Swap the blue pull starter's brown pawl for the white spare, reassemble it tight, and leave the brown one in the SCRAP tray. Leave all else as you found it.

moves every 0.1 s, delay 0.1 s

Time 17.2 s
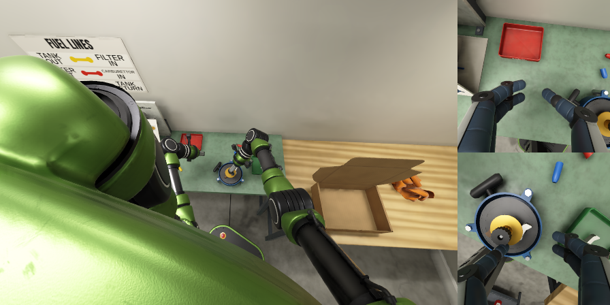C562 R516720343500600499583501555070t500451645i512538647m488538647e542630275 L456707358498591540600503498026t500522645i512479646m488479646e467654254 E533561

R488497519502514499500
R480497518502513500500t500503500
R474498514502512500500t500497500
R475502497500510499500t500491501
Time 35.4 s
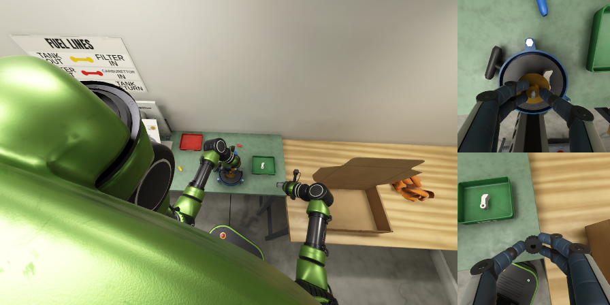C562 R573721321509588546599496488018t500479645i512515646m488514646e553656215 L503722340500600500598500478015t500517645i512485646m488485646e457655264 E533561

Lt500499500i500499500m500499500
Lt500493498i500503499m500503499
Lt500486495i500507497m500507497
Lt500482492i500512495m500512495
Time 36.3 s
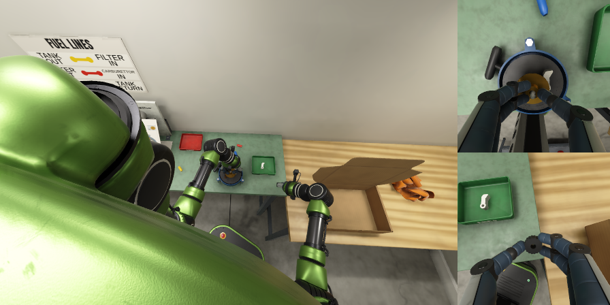C562 R573721321509588546599496488018t500479645i512515646m488514646e553656215 L503722340500600500598500478010t500514644i512487645m488487646e457655263 E533561

L499493499
L499486499
L499479499
L499477499
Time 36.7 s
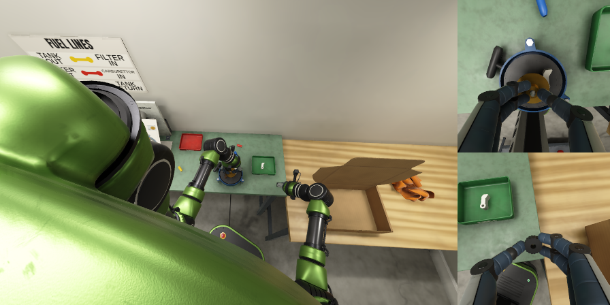C562 R573721321509588546599496488018t500479645i512515646m488514646e553656214 L503719340500600500598500478010t500514644i512487645m488487646e457655263 E533561

L499476499
L496477499501500500500
L478478499503500499500
L457481498505500498500t500495498i500505499m500505498
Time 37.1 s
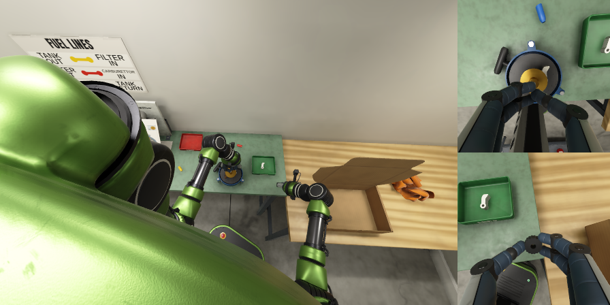C562 R573721321509588546599496488018t500479645i512515646m488514646e553656214 L503713340500600501598500478000t500504640i512495642m488495643e457655262 E533561

L439487498505500498500t500508506i500495504m500496504
L441493498504500499500t500507506i500497504m500497504
L461498498t500504505i500499503m500499503
L481500498t500498501i500502501m500503500
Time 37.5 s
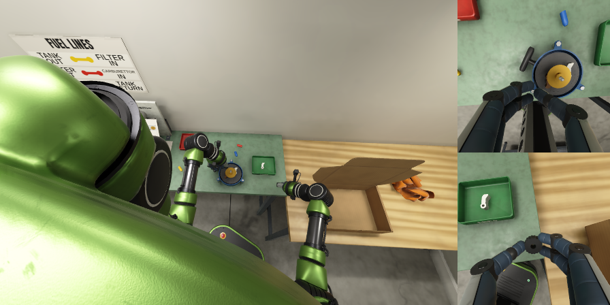C562 R574720321509588546599496488018t500479645i512515646m488514646e554656215 L486709340503600506598498478000t500510645i512492646m488493646e459654256 E533561

L494500499501500501500t500496500i500504500m500503500
Lt500495498i500504499m500504499
Lt500490495i500508496m500509496
Lt500484492i500512494m500513494
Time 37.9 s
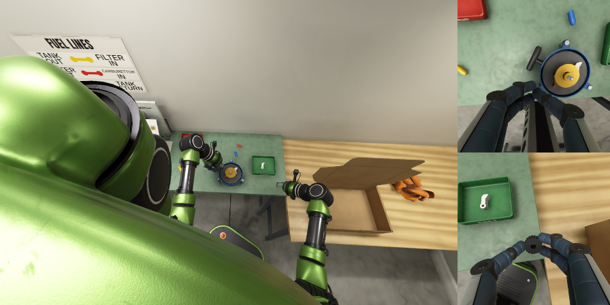C562 R573721321509588546599496488018t500479645i512515646m488514646e553656214 L483709340502600506598499478000t500506645i512495646m488496646e459654254 E533561

L504500499t500487493i500510495
L520502499498500500500t500497497i500501498m500502498
L537504500497500501500t500511501i500489501m500489501
L550508500496500501500t500519502i500482502m500481501
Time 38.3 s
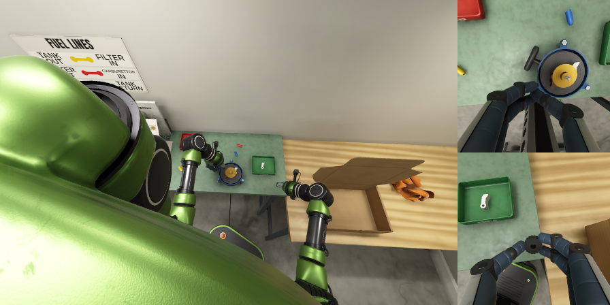C562 R574720321510588546599496488018t500479645i512515646m488514646e554656215 L486709340502600506598499478000t500504643i512496645m488497645e459654255 E533561

L552512500495500502500
L541517499m500489501
L527518499497500500500
L513513498
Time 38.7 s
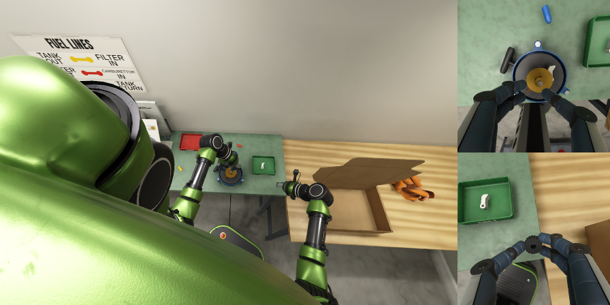C562 R573721321509588546599496488018t500479645i512515646m488514646e553656214 L501713340499600501598501478025t500522645i512480647m488480647e457655261 E533561

hold
hold
hold
hold
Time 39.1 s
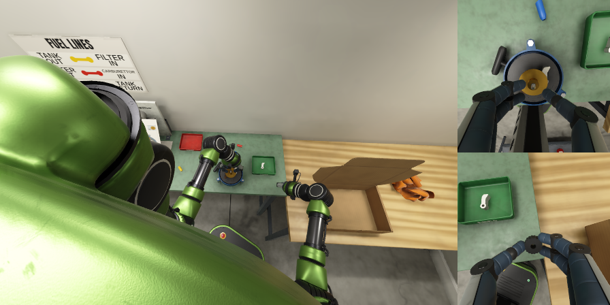C562 R573721321509588546599496488018t500479645i512515646m488514646e553656214 L503716340500600500598500478026t500522645i512479647m488479647e457655263 E533561

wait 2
L500506499
L500513499
L500518499
L500517499
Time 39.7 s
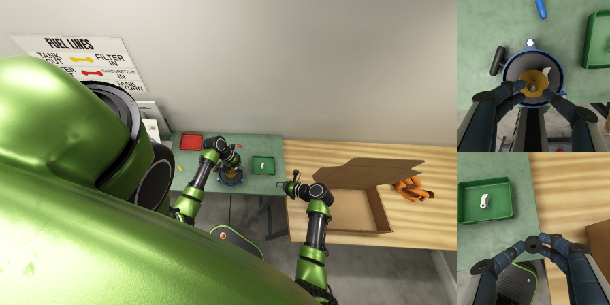C562 R573720321509588546599496488018t500479645i512515646m488514646e553656215 L503718340500600500598500478026t500522645i512479647m488479647e457655263 E533561

L500512499
hold
hold
hold
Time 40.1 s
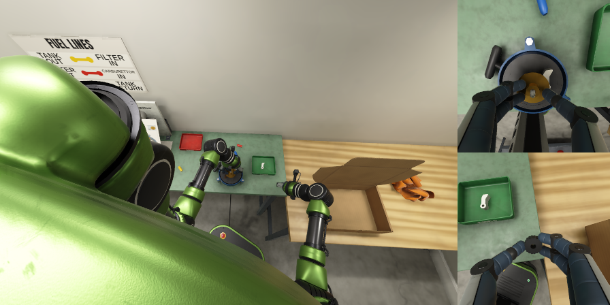C562 R573721321509588546599496488018t500479645i512515646m488514646e553656215 L504722340500600500598500478026t500522645i512479647m488479647e457655263 E533561

Lt500497500i500504500m500504500
Lt500496500i500505500m500505500
Li500505500m500505500
Lt500496500i500505500m500505500
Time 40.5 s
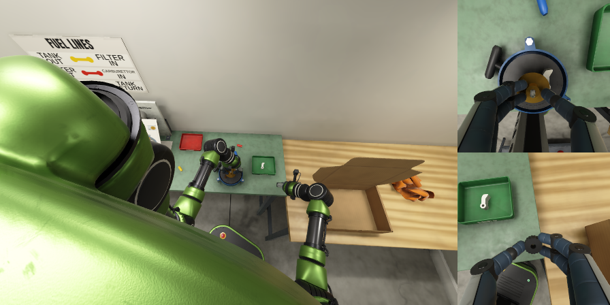C562 R574721321509588546599496488018t500479645i512515646m488514646e554656215 L504722340500600500598500478019t500519645i512483647m488483647e457655263 E533561

Lt500496500i500505500m500505500
Lt500496500i500505500m500505500
Lt500501500i500501500m500505500
Lt500498499i500503499m500502499
Lt500491496i500507497m500506497
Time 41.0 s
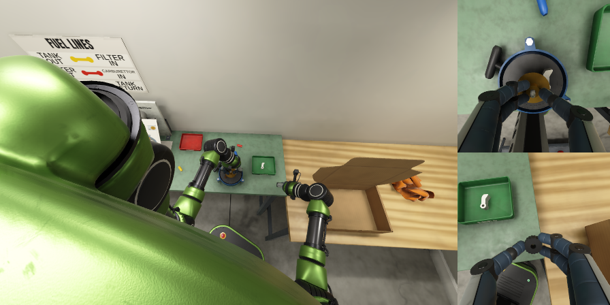C562 R574721321509588546599496488018t500479645i512515646m488514646e554656215 L504722340500600500598500478014t500517645i512486647m488487647e457655263 E533561

Lt500484494i500511496m500510496
Lt500483493i500513495m500512495
hold
hold
L499498499t500486494
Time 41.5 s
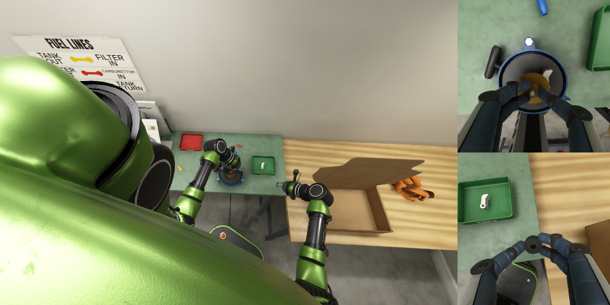C562 R573721321509588546599496488018t500479645i512515646m488514646e553656215 L504722340500600500598500478010t500514644i512487646m488488646e457655263 E533561

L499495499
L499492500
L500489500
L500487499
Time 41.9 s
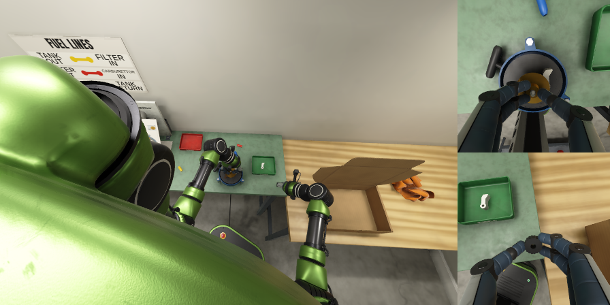C562 R573720321509588546599496488018t500479645i512515646m488514646e553656214 L503721340500600500598500478010t500514644i512487646m488488646e457655263 E533561

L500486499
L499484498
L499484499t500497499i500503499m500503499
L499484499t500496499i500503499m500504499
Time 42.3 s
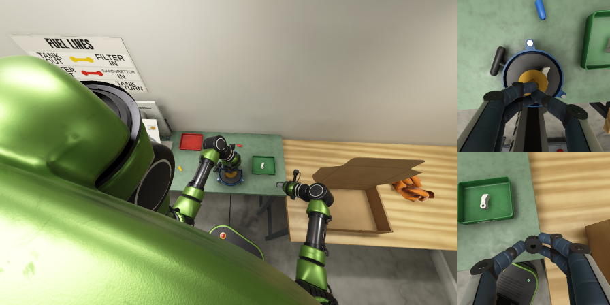C562 R573720321509588546599496488018t500479645i512515646m488514646e553656215 L503716340500600500598500478000t500504640i512496643m488496643e457655263 E533561

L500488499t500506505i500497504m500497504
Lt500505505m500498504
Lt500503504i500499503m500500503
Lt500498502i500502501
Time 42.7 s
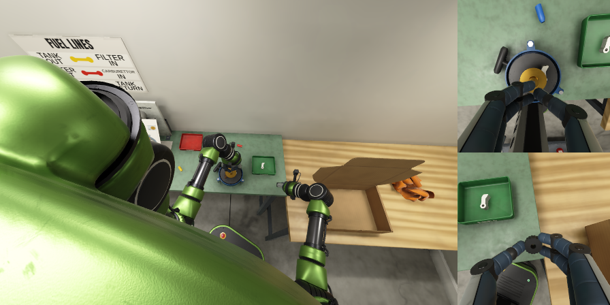C562 R573721321509588546599496488018t500479645i512515646m488514646e553656214 L504713340500600500598500478000t500509645i512493646m488494647e457655263 E533561

Lt500496500m500502500
Lt500499500i500499500m500499500
L500499499500501500500t500507500i500492500m500492500
Lt500513500i500487500m500486500
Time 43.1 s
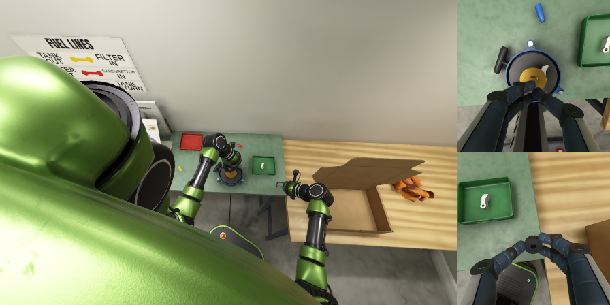C562 R573720321509588546599496488018t500479645i512515646m488514646e553656214 L504713340500600500598500478000t500507646i512494647m488495647e457655263 E533561

L500500499500500500500t500513500i500487500m500486500
L499503499
L499508499501499501500
L500514499501499502500
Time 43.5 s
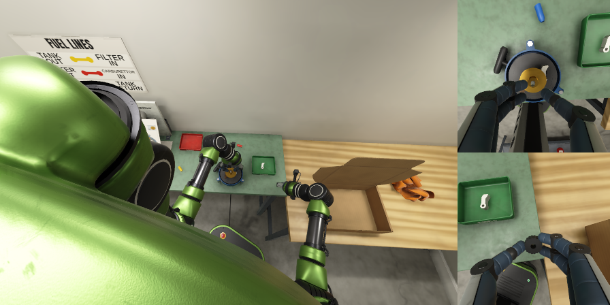C562 R573721321509588546599496488018t500479645i512515646m488514646e553656214 L503714340500600500598500478023t500521646i512481647m488480647e457655263 E533561

L500518499501500503500
L500520499
L500519499
L500515499
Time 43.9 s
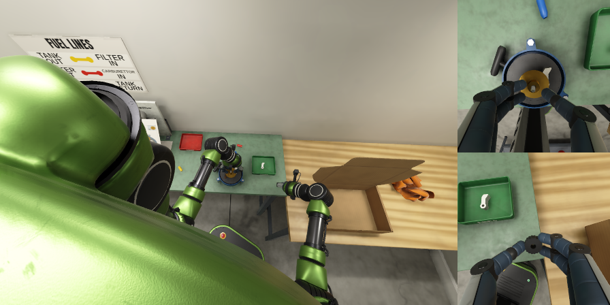C562 R573721321509588546599496488018t500479645i512515646m488514646e553656215 L503719340497600500598503478024t500521646i512480647m488480647e457655263 E533561

hold
hold
hold
Lt500498500i500502500m500503500
Lt500495500i500506500m500506500
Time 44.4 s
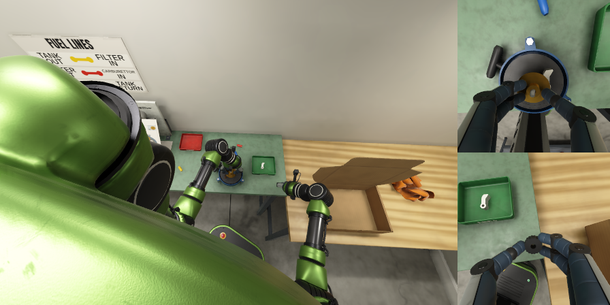C562 R573721321509588546599496488018t500479645i512515646m488514646e553656215 L504722340497600501598503478024t500521646i512480647m488480647e457655263 E533561

hold
Lt500495500i500506500m500506500
Lt500495500i500506500m500506500
Rt500509497m500490496 Lt500500499i500501500m500506500
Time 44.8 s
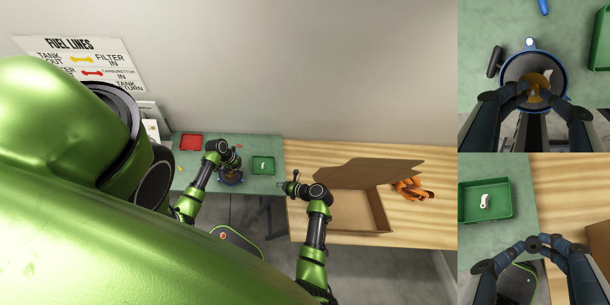C562 R573721321509588546599496488018t500479645i512515646m488514646e553656215 L504722340497600501598503478015t500517646i512485647m488485647e457655263 E533561

L499501499500500501500t500498499i500502499m500502499
Lt500495498i500505498m500503498
Lt500491497i500507497m500505497
Lt500489496i500508497m500506497
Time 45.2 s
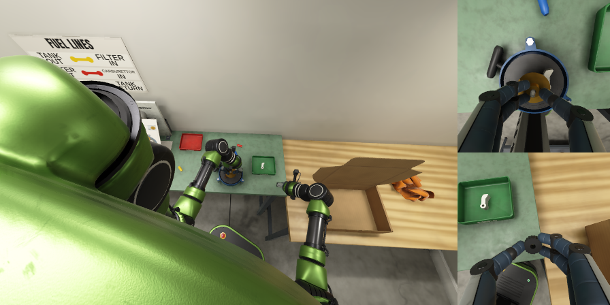C562 R573721321509588546599496488018t500479645i512515646m488514646e553656215 L504722340497600501598503478013t500516645i512486647m488488647e457655264 E533561

hold
Lt500491497m500506498
hold
hold
L499499499
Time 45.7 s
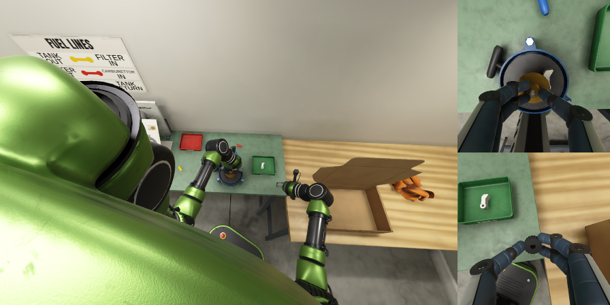C562 R573720321509588546599496488018t500479645i512515646m488514646e553656215 L504722340496600501598504478011t500515645i512486647m488488646e457655264 E533561

L500498499
L500497499
L500496499
hold
hold
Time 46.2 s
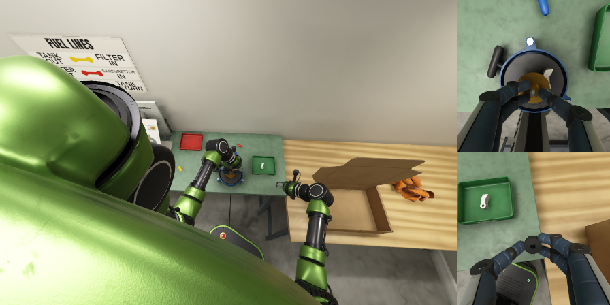C562 R573720321509588546599496488018t500479645i512515646m488514646e553656214 L504721340496600501598504478011t500515645i512486647m488488646e457655263 E533561

hold
hold
L500497499
L500495499
L500493499
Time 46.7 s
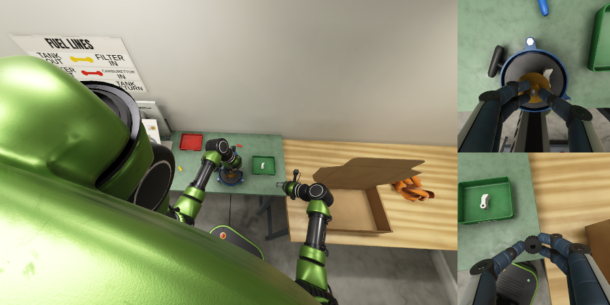C562 R573721321509588546599496488018t500479645i512515646m488514646e553656214 L504721340496600501598504478011t500515645i512486647m488488646e457655263 E533561

L499492499
L499490499
L499490499
L500490499
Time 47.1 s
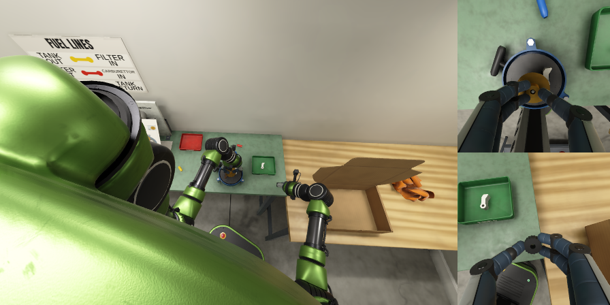C562 R573721321509588546599496488018t500479645i512515646m488514646e553656214 L503718340496600501598504478011t500515645i512486647m488488646e457655263 E533561

L500491499
L500493499
hold
hold
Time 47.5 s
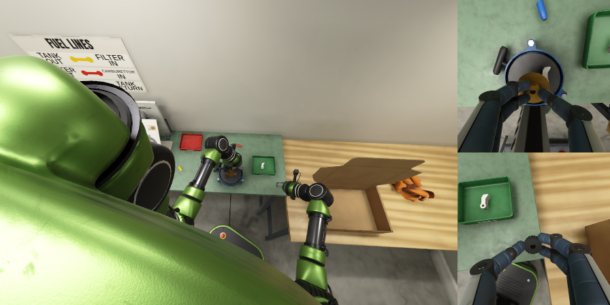C562 R573721321509588546599496488018t500479645i512515646m488514646e553656214 L504716340496600501598504478011t500515645i512486647m488488646e457655263 E533561

hold
L500490499
L496483499
L479480499502500498500
L459484499504500497500
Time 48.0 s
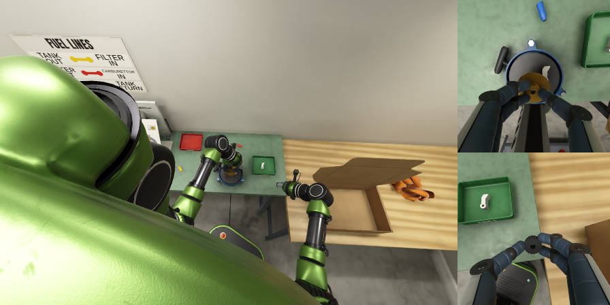C562 R573721321509588546599496488018t500479645i512515646m488514646e553656214 L503714340496600501598504478011t500515645i512486647m488488646e457655263 E533561

L442490498506500497500
L433496498506500499500
L431508498
L435520498501500502500
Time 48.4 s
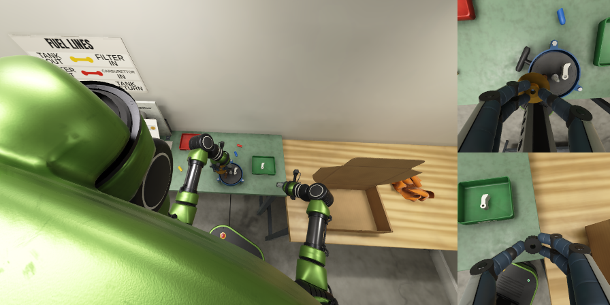C562 R573720321509588546599496488018t500479645i512515646m488514646e553656214 L488710340500600506598501478011t500515645i512486647m488488647e458654255 E533561

L446537499498500503500
L459549500495500503500
L474551500494500503500
L486546500495500502500
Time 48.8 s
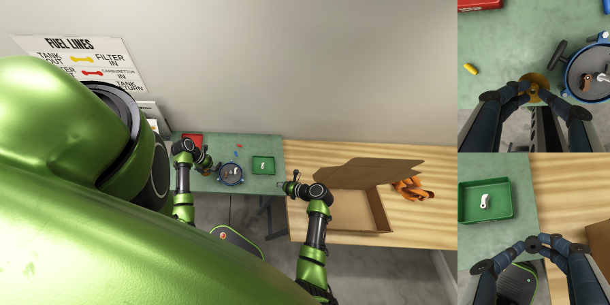C562 R574721321509588546599496488018t500479645i512515646m488514646e554656215 L469719340498600505598503479011t500515645i512486647m488488647e462654256 E533561

L494535499
L498525498
L499514498
hold
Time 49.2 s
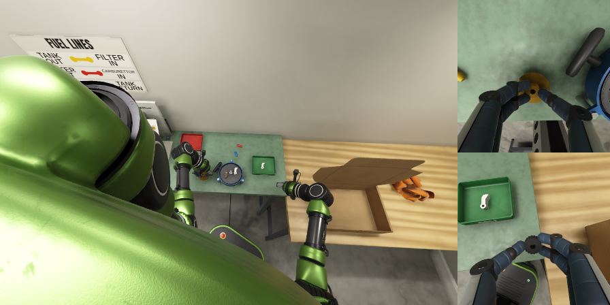C562 R574721321510588546599496488018t500479645i512515646m488514646e554656214 L466733340497600501598503478011t500515645i512486647m488488647e462655260 E533561

L500502499
hold
Rt500511497m500492497
hold
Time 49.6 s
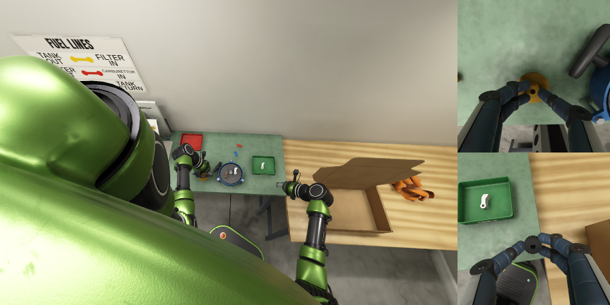C562 R573721321509588546599496488018t500479645i512515646m488514646e553656215 L466734340497600501598503478011t500515645i512486647m488488647e462655261 E533561

Lt500496499i500504499m500504499
L500500499500501500500t500501500i500501500m500501500
Lt500502500i500499500m500499500
L500500499500500500500t500503500i500497500m500497500
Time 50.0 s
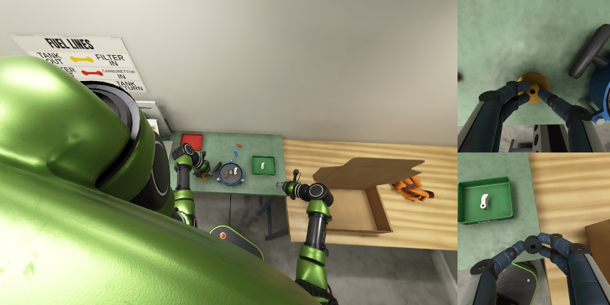C562 R574721321509588546599496488018t500479645i512515646m488514646e554656215 L466734340497600501598503478012t500515645i512486647m488487647e462655261 E533561

L500498499t500504500i500496500m500496500
L500494499t500505500i500495499m500493499
L499490499t500505500
L499488499t500502501m500497500
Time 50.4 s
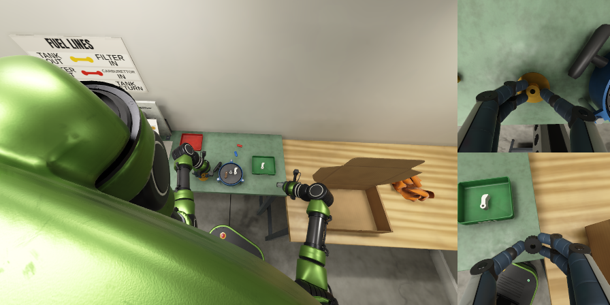C562 R574721321509588546599496488018t500479645i512515646m488514646e554656215 L466734340497600501598503478020t500520645i512482647m488483647e462655261 E533561

L501478499i500499500
L505461499t500499500
L515448498500501499500
L530445496500501498500
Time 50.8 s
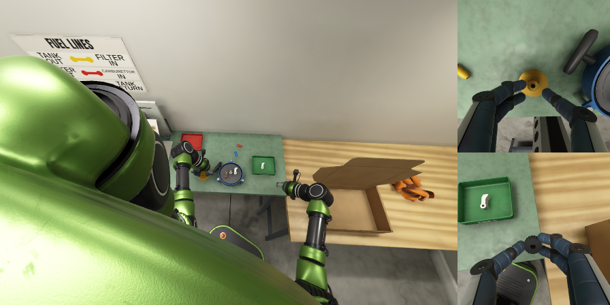C562 R574721321509588546599496488018t500479645i512515646m488514646e554656214 L466727340497600501598503478025t500522646i512480646m488480647e462655259 E533561

L546455494500502498500
L560472493500502498500
L564491493499502498500
L561507493
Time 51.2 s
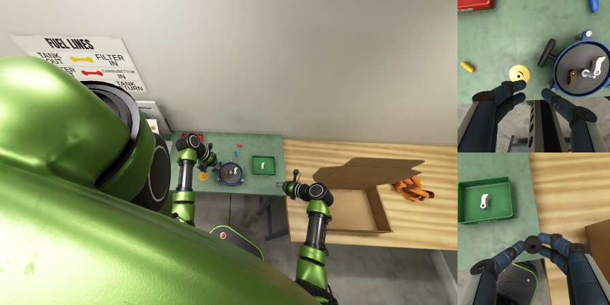C562 R574721321510588546599496488018t500479645i512515646m488514646e554656215 L479712339498600501597502477024t500521645i512480646m488480647e460654256 E533561

L547518495499501498500
L528523497
L513520498
L504513499
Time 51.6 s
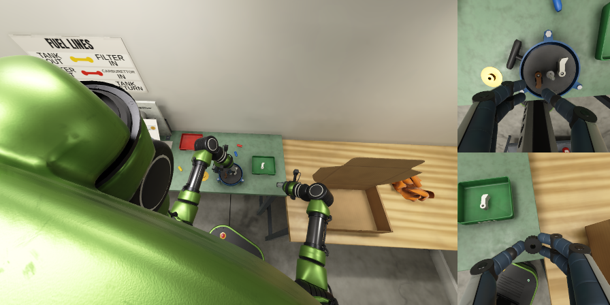C562 R573721321509588546599496488018t500479645i512515646m488514646e553656215 L495716337499600500597501475024t500521645i512480646m488480647e457655258 E533561

hold
hold
hold
hold
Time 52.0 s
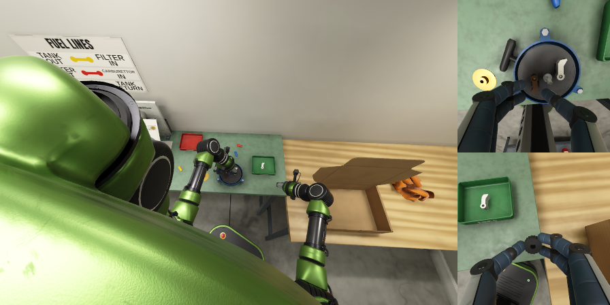C562 R573721321509588546599496488018t500479645i512515646m488514646e553656215 L496719337500600500597500475024t500521645i512480646m488480647e457655259 E533561

L500507498500496500500
L500514497500493500500
L500518497
L500518498
L500512499
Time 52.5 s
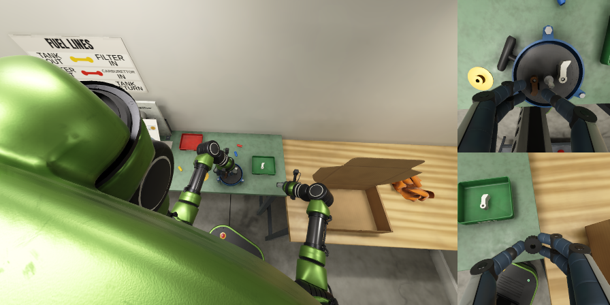C562 R573721321509588546599496488018t500479645i512515646m488514646e553656215 L496723337500600500598500480024t500521645i512480646m488480647e456655258 E533561

hold
hold
hold
Lt500497500i500504500m500505500
Lt500496500
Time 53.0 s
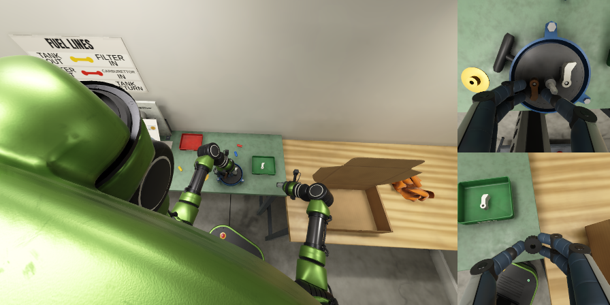C562 R573721321509588546599496488018t500479645i512515646m488514646e553656215 L497726337500600500598500481024t500521645i512480646m488480647e457655258 E533561

Lt500496500i500505500m500505500
Lt500496500i500505500m500505500
Lt500496500i500505500m500505500
Lt500496500i500505500m500505500
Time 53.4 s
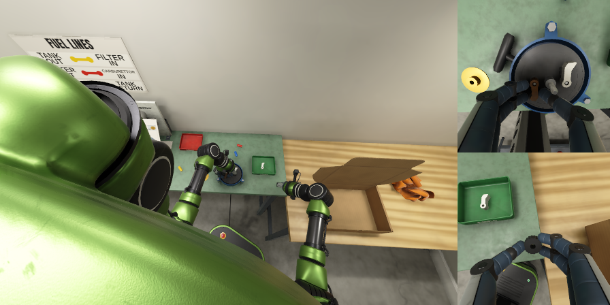C562 R573721321509588546599496488018t500479645i512515646m488514646e553656215 L497726337500600500598500481015t500517645i512485646m488485647e457655258 E533561

Lt500501500i500505500m500505500
Lt500498499i500501499m500502499
Lt500493498i500504498m500505498
Lt500488496i500507497m500507497
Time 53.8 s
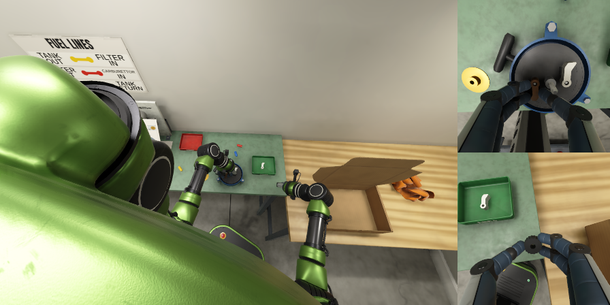C562 R574721321509588546599496488018t500479645i512515646m488514646e554656215 L497726337500600500598500481011t500516645i512488647m488489647e457655258 E533561

Lt500488495i500508496m500508496
Li500509496m500509496
Li500509497m500510496
hold
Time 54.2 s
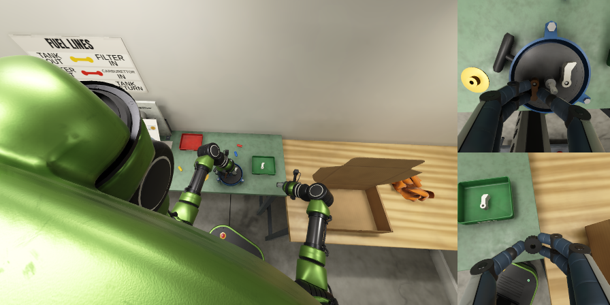C562 R573721321509588546599496488018t500479645i512515646m488514646e553656215 L496726337500600500598500481008t500513645i512488646m488488646e456655258 E533561

hold
L500493499
L500486499
L500481499
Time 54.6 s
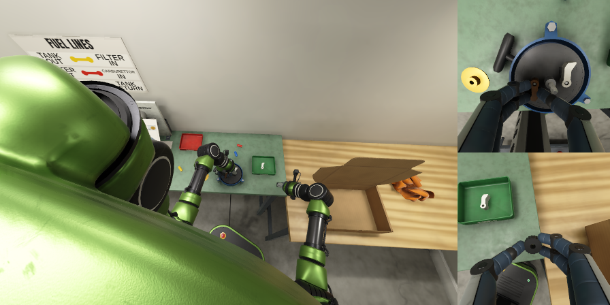C562 R573721321509588546599496488018t500479645i512515646m488514646e553656215 L497725337500600500598500481008t500513644i512488646m488489646e456655258 E533561

L498478501501501499500
L488475509507508498500
L477472520515517497500
L469476527522524497500
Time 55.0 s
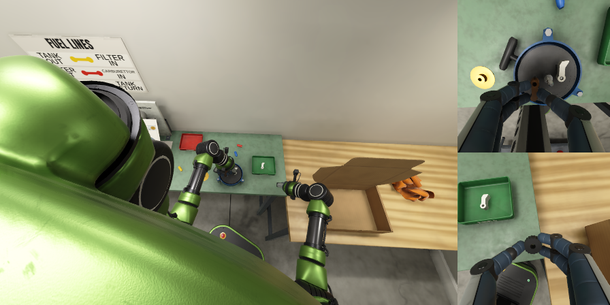C562 R573721321509588546599496488018t500479645i512515646m488514646e553656215 L496719338501600502598500479008t500513644i512488646m488488646e456655257 E533561

L465484530526527498500
L465491531526529502500
L464495532524530506500
L465496534518533512500
